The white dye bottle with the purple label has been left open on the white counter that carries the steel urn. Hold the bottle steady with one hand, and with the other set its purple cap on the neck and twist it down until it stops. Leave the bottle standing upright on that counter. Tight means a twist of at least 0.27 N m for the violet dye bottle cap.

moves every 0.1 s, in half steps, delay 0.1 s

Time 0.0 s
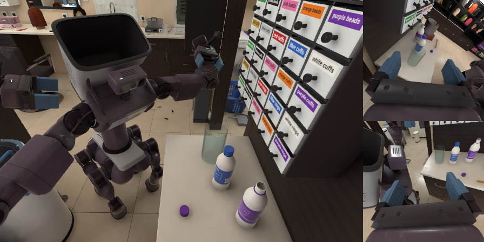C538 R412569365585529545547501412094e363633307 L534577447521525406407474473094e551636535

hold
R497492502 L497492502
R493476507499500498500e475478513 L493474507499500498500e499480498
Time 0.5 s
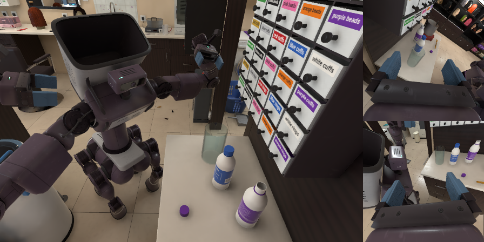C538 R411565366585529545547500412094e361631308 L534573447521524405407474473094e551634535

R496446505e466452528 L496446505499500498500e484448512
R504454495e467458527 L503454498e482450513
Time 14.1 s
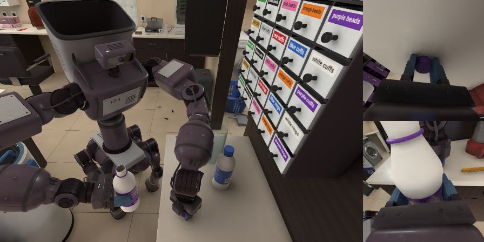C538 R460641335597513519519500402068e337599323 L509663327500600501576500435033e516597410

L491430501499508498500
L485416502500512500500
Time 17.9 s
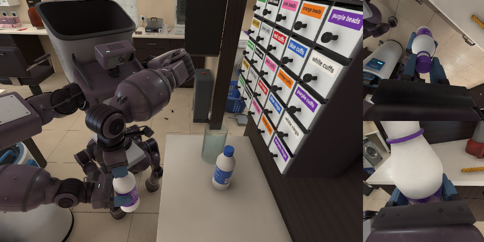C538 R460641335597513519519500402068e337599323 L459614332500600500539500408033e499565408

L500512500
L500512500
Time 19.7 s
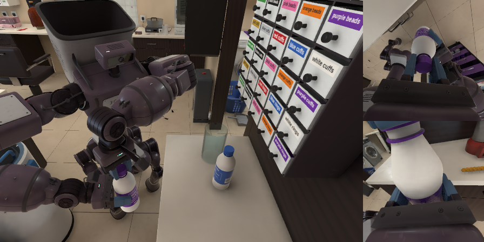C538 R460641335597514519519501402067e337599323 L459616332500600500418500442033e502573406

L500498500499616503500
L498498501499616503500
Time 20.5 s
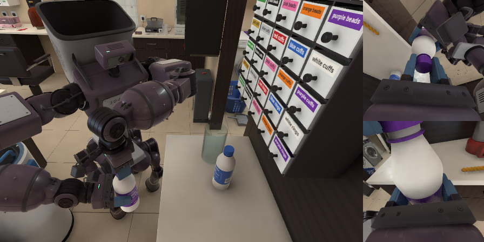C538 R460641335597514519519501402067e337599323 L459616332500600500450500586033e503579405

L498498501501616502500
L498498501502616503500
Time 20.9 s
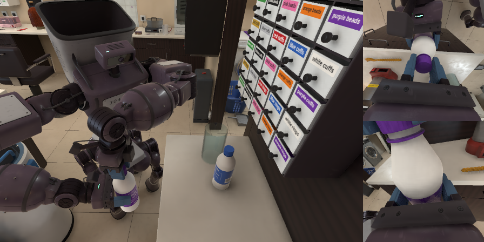C538 R460641335597514519519501402067e337599323 L459616332500600500529500596033e504581404

L498498501501602502500
L498498501501588502500
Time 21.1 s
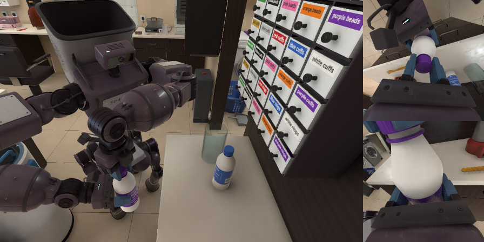C538 R460641335597513519519501402067e337599323 L459616332500600500555500583033e504582404

L498498501501572502500
L498498501501556502500
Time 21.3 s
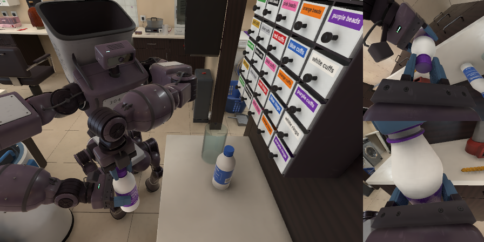C538 R460641335597514519519501402067e337599323 L459616332500600499580500560033e504583404

L498498501503544501500
L499498503503534501500
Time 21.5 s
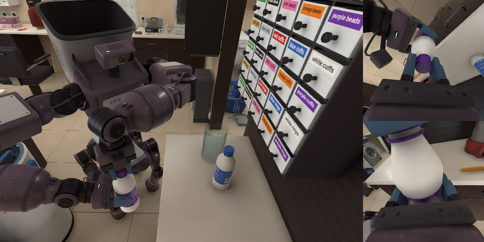C538 R460641335597514518518500402067e337599323 L459616332500600499588500547033e504583404

L499498503500526500500
L499498503500516500500
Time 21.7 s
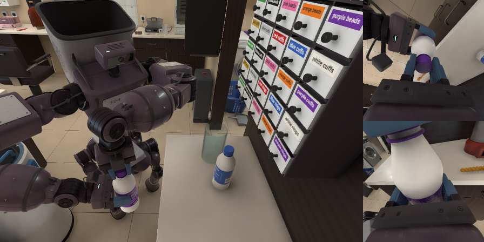C538 R460641335597514518518500402067e337599323 L459616332500600499592500539033e504583404

hold
hold
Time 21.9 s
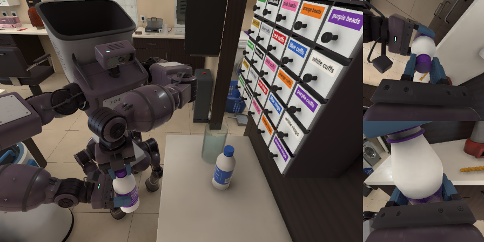C538 R460641335597514518518500402067e336599323 L459616332500600499593500537033e504583404

L500500500500500500500
hold
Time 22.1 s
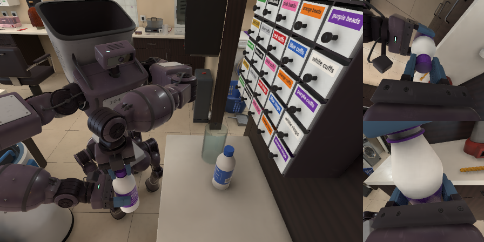C538 R460641335597514518518500402067e336599323 L459616332500600499593500537033e504583404

hold
hold
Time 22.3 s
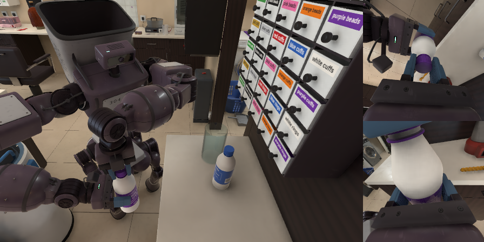C538 R460641335597514518518500402067e337599323 L459617332500600499593500538033e504584404

L500498500500502500529
hold
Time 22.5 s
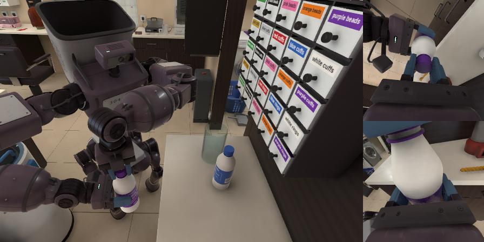C538 R460641335597514518518500402067e337599323 L459617332500600499593500538033e504583404

hold
hold
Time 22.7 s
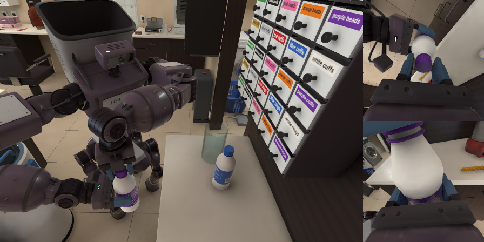C538 R460641335597514519519501402067e337599323 L459616332500600499593500537057e504583404

hold
hold
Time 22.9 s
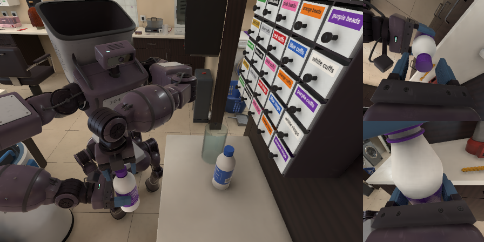C538 R460641335597514519519501402067e337599323 L459616332500600499593500537062e504583404

L499498503
L499478506502502499500
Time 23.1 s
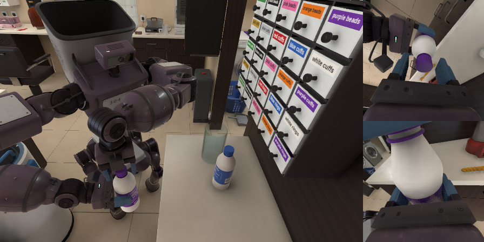C538 R460641335597514519519501402067e337599323 L459616332500600499593500537062e504583404

L498452508
L493432516492496498500
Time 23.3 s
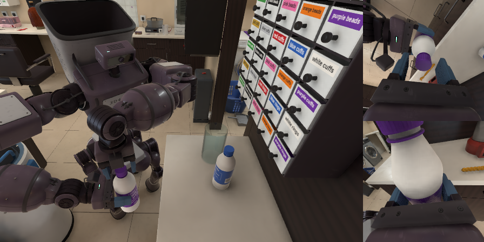C538 R461641335597514519519501402067e337599323 L459613332500600500593500536062e504583404

L493426528481486495500
R506488501500498500500 L490434541474480495500
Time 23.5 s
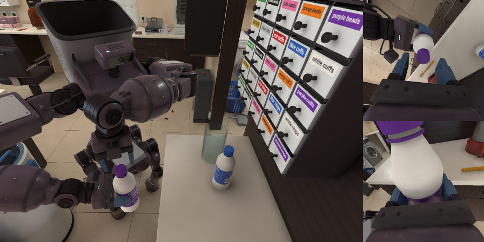C538 R460641335597514519519501402067e337599323 L458604335502600494592501540062e505576407

R514472500500496500500 L487446551474478495500
R538462497 L486462553476480499500
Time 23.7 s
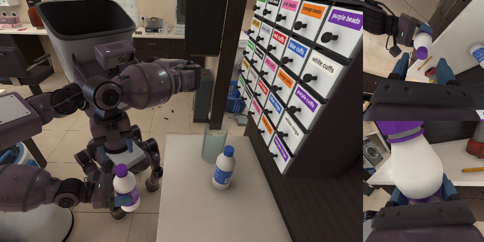C538 R461639335597514520520501402067e337598323 L457599339504599486589503545062e507574408

R566460492 L488472550478484499500
R591466488 L490486541483488499500
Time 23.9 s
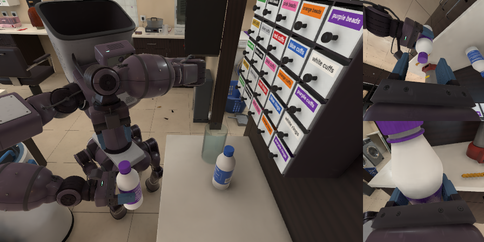C538 R468635335597514521521501402067e342600320 L455595346506597476585507552062e513569413

R605472484500502500500 L491492531487490498500
R610480484 L493494519
